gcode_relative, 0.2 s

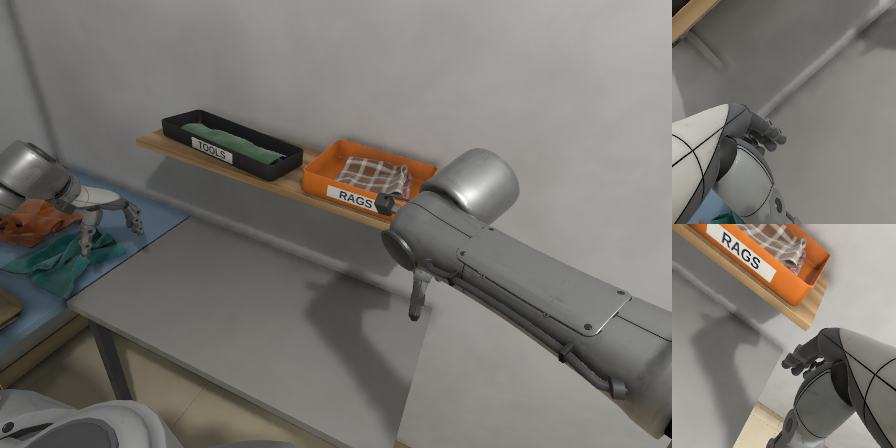R 523 -355 354, -14 0 -99, 99 1 -14, 99, tips 9 -6 134, 24 109 136, 7 108 135, -11 109 131. L 508 291 188, -3 1 -100, -99 14 3, 99, tips 9 6 134, 25 -109 135, 7 -109 135, -12 -109 131. Base. Camera 62 -352 752, 78 25 -57, 38 -91 13

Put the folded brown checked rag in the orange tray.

M2
